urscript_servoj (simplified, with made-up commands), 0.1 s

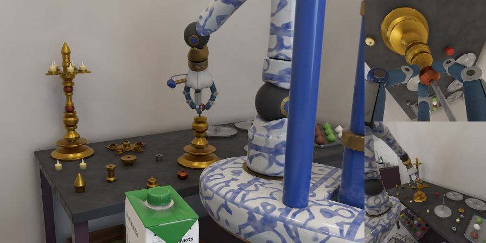R joints 126 7 121 134 -40 42 83, 393 -129 193, 20 -35 -91, 46 -79 41, 26, tips 0 -18 144, 22 9 145, -21 7 145. Torso joints 449. Base. Camera -340 850 443, 62 -75 -24, -77 -64 0
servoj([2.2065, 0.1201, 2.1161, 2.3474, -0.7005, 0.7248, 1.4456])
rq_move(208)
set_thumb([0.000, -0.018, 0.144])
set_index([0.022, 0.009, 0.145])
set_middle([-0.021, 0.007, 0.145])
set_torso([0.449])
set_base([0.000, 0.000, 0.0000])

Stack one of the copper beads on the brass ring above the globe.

servoj([2.1929, 0.0550, 2.0715, 2.3728, -0.6698, 0.6392, 1.4280])
rq_move(234)
set_thumb([0.000, -0.017, 0.143])
set_index([0.013, 0.007, 0.142])
set_middle([-0.012, 0.006, 0.142])
set_base([0.000, 0.000, 0.0002])
